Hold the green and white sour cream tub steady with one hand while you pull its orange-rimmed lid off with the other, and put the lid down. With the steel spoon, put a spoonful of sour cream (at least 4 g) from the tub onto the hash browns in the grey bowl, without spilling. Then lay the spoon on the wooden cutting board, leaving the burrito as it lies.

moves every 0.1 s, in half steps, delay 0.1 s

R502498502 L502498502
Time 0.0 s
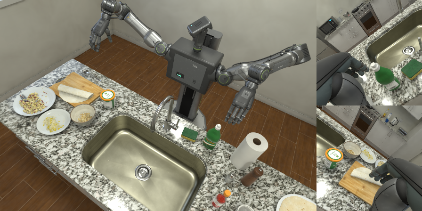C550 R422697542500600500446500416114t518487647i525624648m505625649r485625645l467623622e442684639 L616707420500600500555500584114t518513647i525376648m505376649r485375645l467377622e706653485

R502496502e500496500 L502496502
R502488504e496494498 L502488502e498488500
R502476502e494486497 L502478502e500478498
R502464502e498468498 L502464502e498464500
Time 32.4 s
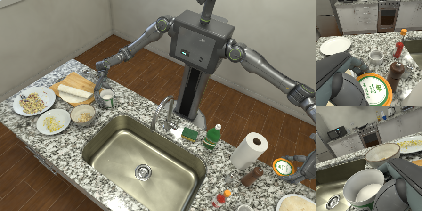C550 R434757474560558444432500427068t518512648i524597649m505598649r485596645l468595630e451754598 L674729350458587526535489593085t517498650i528391649m507400649r488448566l474450560e713689442

L535624529481506494500
L525618530483506496500t503473501i496522500m502506499
L519608528485504495500
L510588521490502497500
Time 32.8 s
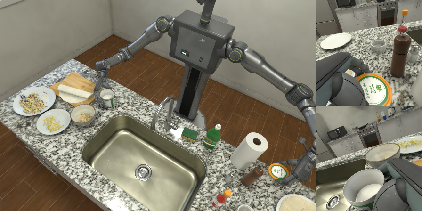C550 R434757474560558444432500427068t518512648i524597649m505598649r485596645l468595630e451754598 L680751354462591519538497592085t517499650i527391649m507400649r488448566l474450560e719696450

L505568514
L503554508
L500544504
L500528504
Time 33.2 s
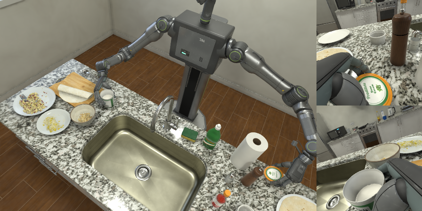C550 R434757474560558444432500427068t518512648i524597649m505598649r485596645l468595630e451754598 L681763355463591516538500592085t518499650i527391649m508401649r488448566l474450560e719703453

hold
hold
Rt499527496
hold
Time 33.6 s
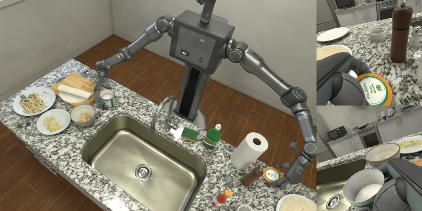C550 R434757474560558444432500427068t518512648i524597649m505598649r485596645l468595630e451754598 L681766355463591516538500592085t518499650i527391649m508401649r488448566l474450560e718706453

hold
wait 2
L496496502
hold
L496496502
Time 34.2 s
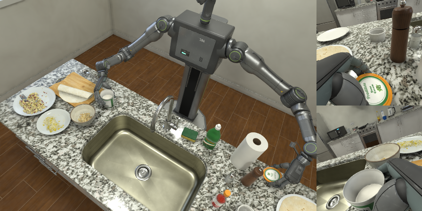C550 R434757474560558444432500427068t517512648i524597649m505598649r485596645l468595630e451754598 L681766355463591516538500592085t518499650i527391649m508401649r488448566l474450560e718706453

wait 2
R500500502t500514499i500494499m500496499r500498500 Lt501487501i499511501m500503500
Rt501500500i500499500m500499500r500499500 Lt501500500i500501500m500501500
Rt500499500i500501500m500501500r500501500l500501500 Lt500501500i500499500m500499500
hold
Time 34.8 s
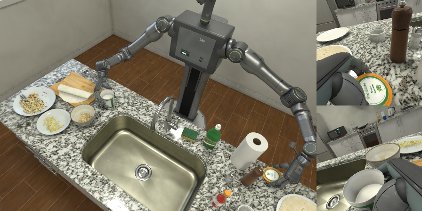C550 R434757474560558444432500427070t517510648i524597649m505598649r485596645l468595630e451754598 L680766355463591516538500592087t518500650i528391649m507400649r488448566l474450560e718706453

Rt500501500i500501500m500501500r500502500l500502500 Lt500499501i499499500m500499500
R498498504i500501500m500501500r500502500l500502500 Lt500500501i499499500m500499500
Rt500498500i500506500m500505500r500505500l500505500 Lt500503500i499495500m501494500r500500501
Rt500495500i500509500m500510500r500510500l500511499 Lt500507498i500489500m501486500r500501502l500501502
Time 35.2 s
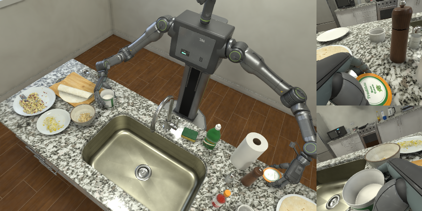C550 R434757474560558444432500427074t517507648i525599649m505600649r485598645l467597630e452754598 L680766355463591516538500592092t518503650i527388649m507399649r488448566l474450560e718706453

R498498502t501491500i500510500m500511500r500512500l500514498 Lt500509498i501492501m500480500r500503507l501502506
Rt501491500i500510500m500510500r500512500l500512497 Li501495500m500484500r500502504l501504506
Rt501491500i500510500m500509500r500511500l500509496 Li501499500r500502507l501502506
Rt500493500i500508500m500507500r500508500l500506497 Lr500501506l500501504
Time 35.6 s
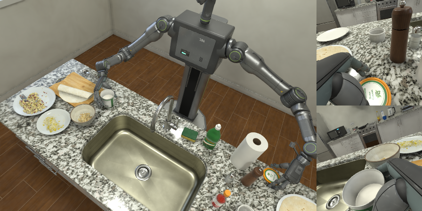C550 R434757474560558444432500427095t518499648i525611649m505612649r485611645l467613628e451754598 L680766355463591516538500592114t518511647i528378649m508379649r488451572l474453565e718706453

Rt500496500 Ll500499503
Ll501500502
L500494502r500500501l501500502
hold
